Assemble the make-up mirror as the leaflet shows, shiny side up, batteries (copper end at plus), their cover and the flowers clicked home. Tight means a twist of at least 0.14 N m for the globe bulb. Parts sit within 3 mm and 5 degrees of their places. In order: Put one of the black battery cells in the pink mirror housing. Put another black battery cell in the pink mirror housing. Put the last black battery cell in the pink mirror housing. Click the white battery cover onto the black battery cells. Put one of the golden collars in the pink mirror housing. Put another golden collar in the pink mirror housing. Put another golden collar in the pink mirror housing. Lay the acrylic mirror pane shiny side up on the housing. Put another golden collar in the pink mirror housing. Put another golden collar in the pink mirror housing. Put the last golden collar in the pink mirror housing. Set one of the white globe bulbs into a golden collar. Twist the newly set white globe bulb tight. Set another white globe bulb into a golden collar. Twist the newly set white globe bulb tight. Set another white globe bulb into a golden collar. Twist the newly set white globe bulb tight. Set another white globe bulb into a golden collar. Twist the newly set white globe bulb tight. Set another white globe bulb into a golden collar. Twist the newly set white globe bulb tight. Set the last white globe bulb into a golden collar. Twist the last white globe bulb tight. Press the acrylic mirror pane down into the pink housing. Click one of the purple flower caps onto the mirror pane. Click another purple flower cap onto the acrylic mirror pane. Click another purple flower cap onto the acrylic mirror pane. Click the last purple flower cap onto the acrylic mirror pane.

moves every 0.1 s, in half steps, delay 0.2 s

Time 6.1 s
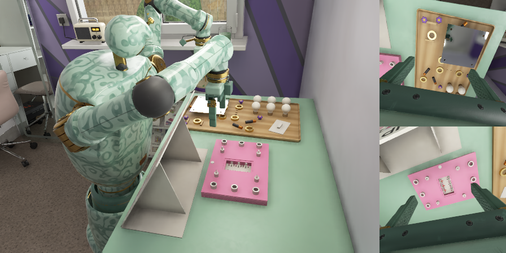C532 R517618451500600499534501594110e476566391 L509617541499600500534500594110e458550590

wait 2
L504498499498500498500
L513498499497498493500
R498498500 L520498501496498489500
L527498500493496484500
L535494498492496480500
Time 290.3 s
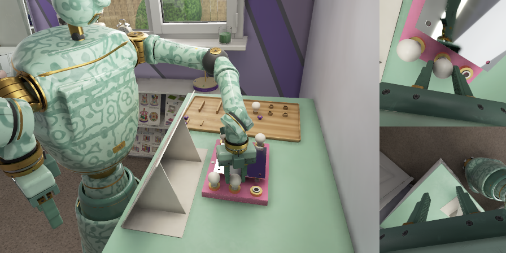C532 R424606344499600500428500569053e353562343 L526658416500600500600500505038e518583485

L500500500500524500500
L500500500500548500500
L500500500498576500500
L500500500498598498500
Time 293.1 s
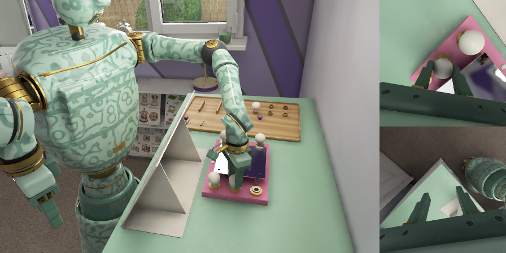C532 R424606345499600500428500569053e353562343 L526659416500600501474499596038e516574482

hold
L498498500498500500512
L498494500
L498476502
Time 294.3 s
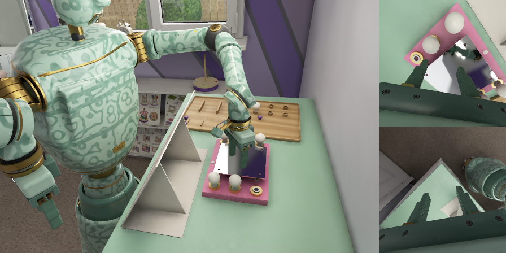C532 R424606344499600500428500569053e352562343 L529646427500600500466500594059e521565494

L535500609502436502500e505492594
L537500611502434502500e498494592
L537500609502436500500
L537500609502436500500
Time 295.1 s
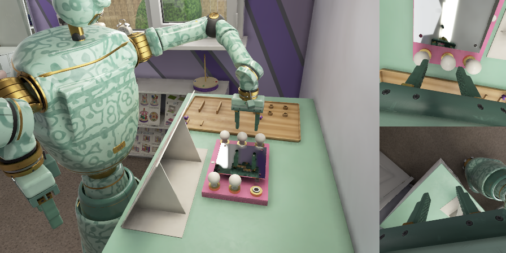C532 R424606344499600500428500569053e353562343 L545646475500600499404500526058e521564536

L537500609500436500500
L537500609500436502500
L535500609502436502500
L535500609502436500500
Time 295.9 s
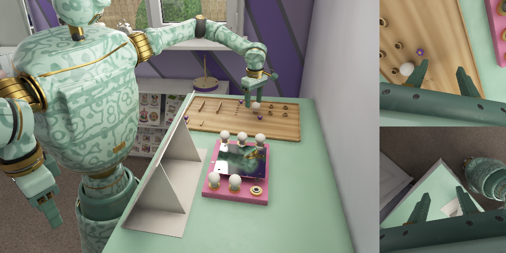C532 R424606344499600500428500569053e353562343 L560646520500600500422500437058e507571565

L533526597502472500500
L524534567502486500500
L513536536
L504524514502500498500
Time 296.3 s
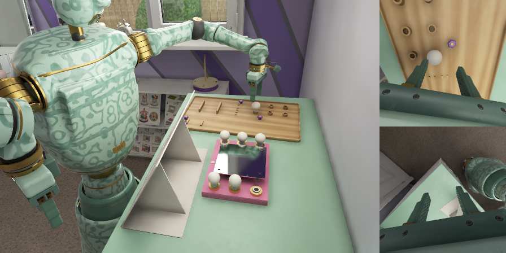C532 R424606345499600500428500569053e353562343 L567650541500600500443499418058e503574569

hold
hold
hold
L500514500
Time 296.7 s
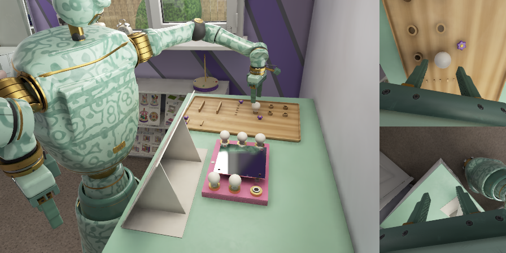C532 R424606344499600500428500569053e353562343 L568654544500600500443500418058e504575568

L500528500
L500536498
L500536498
L500530500
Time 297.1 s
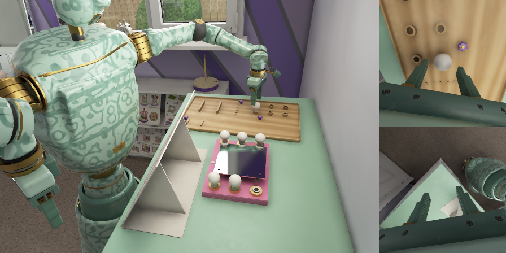C532 R424606344499600500428500569053e353562343 L568658544500600500443500418058e504575568

L500520500
L500510500
hold
hold
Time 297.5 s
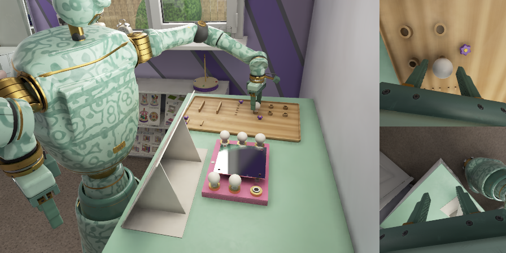C532 R424606345499600500428500569053e353562343 L568664544500600500443500418058e506577565

L500498500500498500460
L500498500500498500460
L500498500500500500460
hold
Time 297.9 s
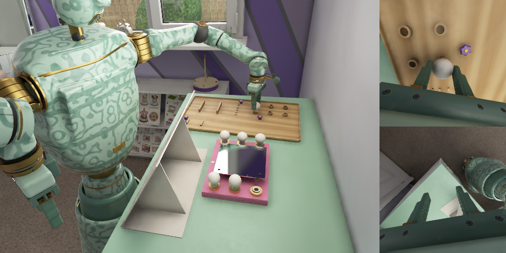C532 R424606344499600500428500569053e353562343 L568664544500600500444500417038e506577565

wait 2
L498476500
L498450500500498500500
L496424494500494500500
L496412484498488502500
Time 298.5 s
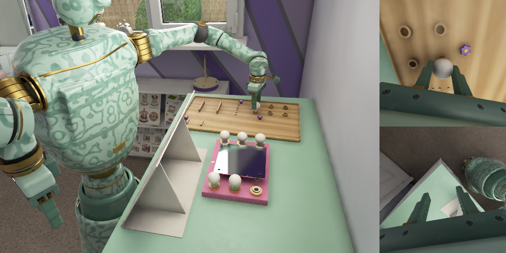C532 R424606344499600500428500569053e353562343 L568664544500600500443500418037e506576566

L491414462498476502500
L486428438500464502500
L482452414500452502500
L481470400500442502500
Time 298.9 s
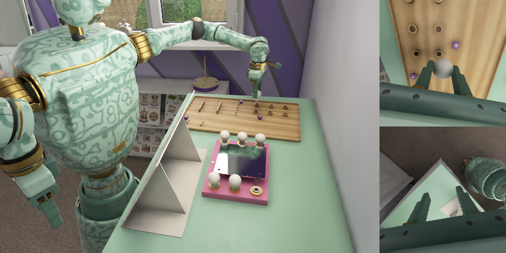C532 R424606345499600500428500569053e353562343 L568646540500600499452499412037e503574570

L479486395500436502500
L477494391498436502500
L477498391498436502500
L477498391498434502500e535490447
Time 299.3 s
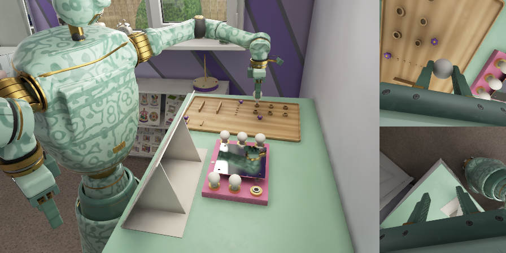C532 R424606344499600500428500569053e353562343 L564638520500600501490501400037e507571565

L477500391498434502500e534488441
L479498393498436502500
L477498391498434502500
L477498391500434502500
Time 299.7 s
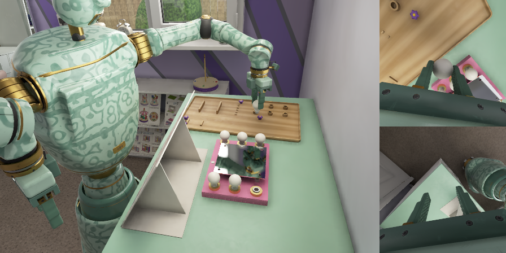C532 R424606344499600500428500569053e353562343 L559638497500600500537500407037e514569553

L477500393500436502500
L479498393498434502500
L479498391498434500500
L477498393500436500500
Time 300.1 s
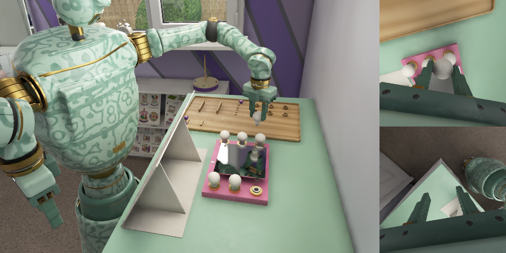C532 R424606344499600500428500569053e353562343 L554638474500600501575501434037e521569537

L477498391500436502500
L477500393498436502500
L477500393498434500500
L477500393500436500500
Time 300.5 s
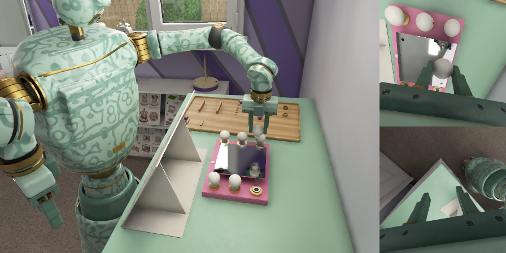C532 R424606344499600500428500569053e353562343 L550638451500600501597500475037e524571518

L479504393500442502500
L479514395500450500500
L481532406500462500500
L484548424498476500500
